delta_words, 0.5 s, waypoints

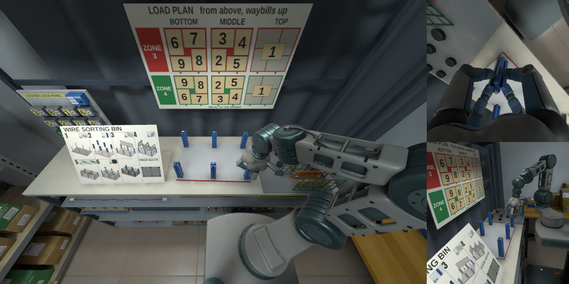R 170 572 337, 2 98 20, -100 1 3, 28, tips 0 -24 157, 24 0 157, 0 23 157, -24 0 157. Base. Camera 1552, 0 76 65, 100 0 0

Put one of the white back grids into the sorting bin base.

R right 1 up 19 open 5t500499500i501500500m500502500r499500500 B500500500
